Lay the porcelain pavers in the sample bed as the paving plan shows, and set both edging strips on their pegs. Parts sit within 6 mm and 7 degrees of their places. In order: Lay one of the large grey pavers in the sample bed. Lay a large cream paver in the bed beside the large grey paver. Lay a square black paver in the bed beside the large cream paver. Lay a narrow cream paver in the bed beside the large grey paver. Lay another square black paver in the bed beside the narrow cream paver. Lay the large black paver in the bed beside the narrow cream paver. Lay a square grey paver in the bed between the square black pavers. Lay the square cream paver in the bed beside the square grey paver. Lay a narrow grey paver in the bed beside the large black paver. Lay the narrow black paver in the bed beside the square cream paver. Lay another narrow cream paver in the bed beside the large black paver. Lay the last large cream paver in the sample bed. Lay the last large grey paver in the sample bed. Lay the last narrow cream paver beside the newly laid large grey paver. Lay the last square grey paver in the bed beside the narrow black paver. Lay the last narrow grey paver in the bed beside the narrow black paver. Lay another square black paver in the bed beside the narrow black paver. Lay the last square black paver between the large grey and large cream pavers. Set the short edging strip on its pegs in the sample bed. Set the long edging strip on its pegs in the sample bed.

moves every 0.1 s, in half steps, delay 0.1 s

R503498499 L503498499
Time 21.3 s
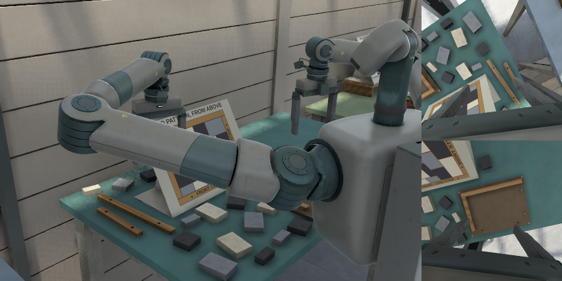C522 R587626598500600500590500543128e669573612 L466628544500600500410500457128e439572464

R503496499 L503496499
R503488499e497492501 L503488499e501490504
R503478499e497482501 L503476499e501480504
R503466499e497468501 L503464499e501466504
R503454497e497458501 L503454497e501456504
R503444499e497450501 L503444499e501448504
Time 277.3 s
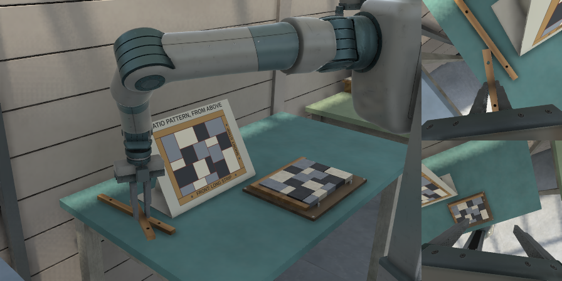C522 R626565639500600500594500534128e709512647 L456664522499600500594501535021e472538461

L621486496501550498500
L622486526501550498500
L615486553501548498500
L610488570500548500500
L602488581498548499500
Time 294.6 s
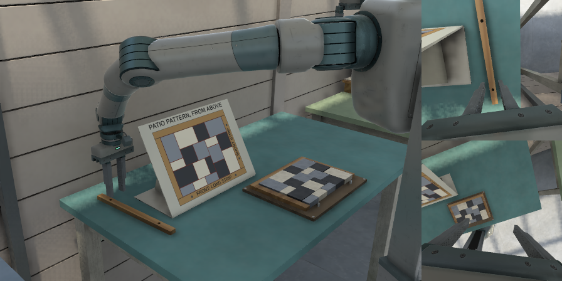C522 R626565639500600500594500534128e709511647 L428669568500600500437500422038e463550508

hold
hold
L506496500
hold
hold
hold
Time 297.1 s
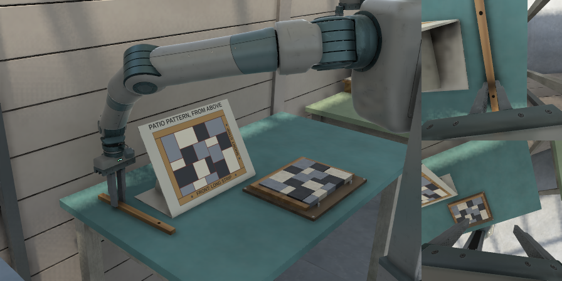C522 R626565640500600500594500534128e709512647 L429679568500600500437500422021e464556513

L499420489500490500500
L502416475500484500500
L502436446500480500500
L509464419500478500500
L529486394498476499500
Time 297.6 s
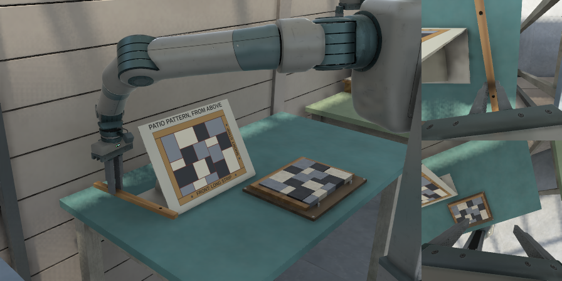C522 R626565640500600500594500534128e709511647 L428665563500600500445500417021e463548504

L555492387500472500500
L586492395500470500500
L608492410501470498500
L625492437499470497500
L634494461499470497500
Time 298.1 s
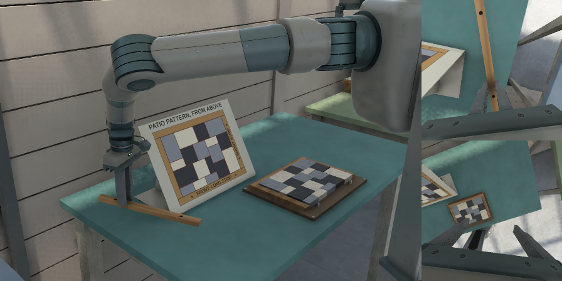C522 R626565639500600500594500534128e709512647 L442664542499600501463500407021e465544480

L641496484499470497500
L643496499499468497500
L644498510501468498500
L643496518501468498500
L643498524501470498500
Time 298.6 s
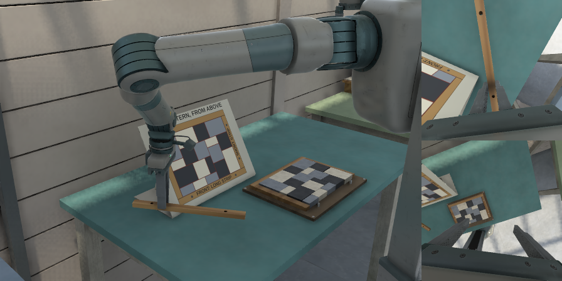C522 R626565640500600500594500534128e709512647 L471663540499600500485500401021e467543472

L642496530501470498500
L640498534501470498500
L640498536501468498500e482526591
L640498534501468498500
L640496534501468498500
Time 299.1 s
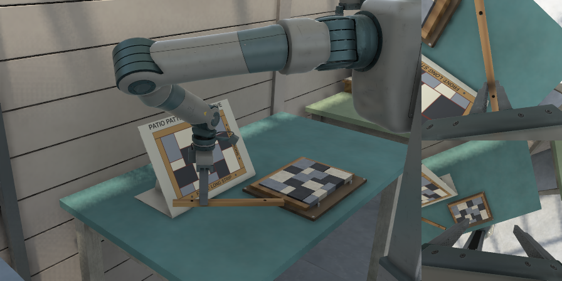C522 R626565640500600500594500534128e709512647 L501663546499600500507500400021e465547484

L639498531499470497500
L640498534501470498500e503558635
L640498534501470498500
L640498536501468498500
L640498534501468498500
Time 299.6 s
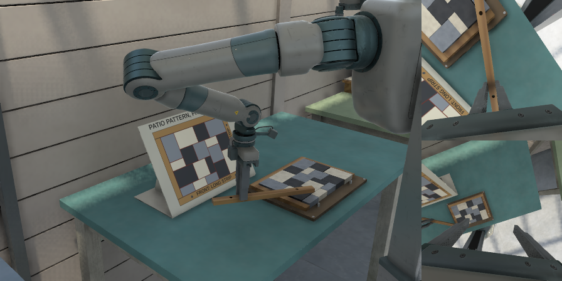C522 R626565640500600500594500534128e709512647 L530663554500600500529500404021e464558510

L640498534501468498500e556586648
L640498534501470498500e571586648
L640498534501470498500e583586644
L640498534501470498500e594588633
L638498533501470498500e606586622
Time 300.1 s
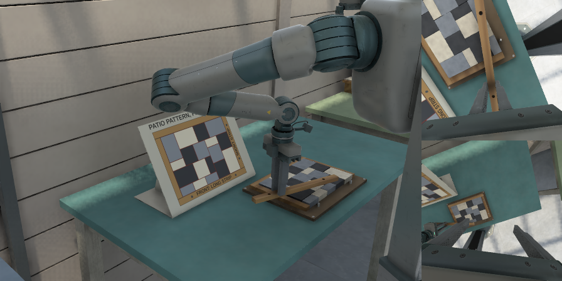C522 R626565640500600500594500534128e709512647 L559663561500600500550500414021e476576542

L638498533501470498500e616572623
L637500533501470498500e623562614
L630504533501472498500e623558595
L617510529501474498500e612556569
L590520520501480498500e585546542
